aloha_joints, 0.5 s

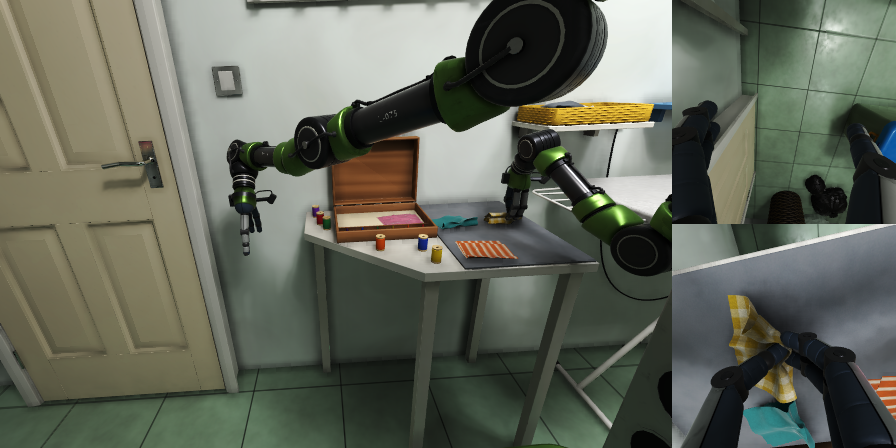R joints -14 15 109 -13 -87 -163, 579 -119 823, 0 0 -100, -99 12 0, 0, tips 0 -5 146, 12 5 147, -12 6 148. L joints 42 64 21 -28 -115 -47, 529 682 818, 0 0 -100, -100 0 0, 126, tips 0 75 145, 12 -74 147, -12 -74 147. Torso joints 494. Base. Camera -313 480 1200, 92 -5 -39, -7 -100 -4
[0.727, 1.124, 0.369, -0.489, -2.005, -0.818, 1.00, 0.000, 0.075, 0.145, 0.012, -0.074, 0.147, -0.012, -0.074, 0.147, -0.248, 0.270, 1.904, -0.230, -1.511, -2.843, 0.00, 0.000, -0.005, 0.146, 0.012, 0.005, 0.147, -0.012, 0.006, 0.148, 0.494, 0.000, 0.000, 0.000]

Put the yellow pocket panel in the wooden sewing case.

[0.727, 1.124, 0.369, -0.489, -2.005, -0.819, 1.00, 0.000, 0.075, 0.145, 0.012, -0.074, 0.147, -0.012, -0.074, 0.147, -0.248, 0.396, 1.900, -0.227, -1.619, -2.876, 0.00, 0.000, 0.027, 0.124, 0.012, -0.020, 0.132, -0.012, -0.020, 0.133, 0.494, 0.000, 0.000, 0.000]
